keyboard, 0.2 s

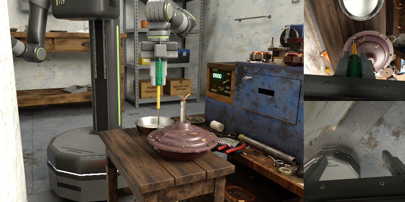R -678 154 1128, 0 100 0, -93 0 37, 110. L 20 116 842, 0 100 -1, 99 0 15, 20. Camera 778, 0 21 98, 100 0 0

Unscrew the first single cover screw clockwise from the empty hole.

L> d1 s2 i1 e25 x20
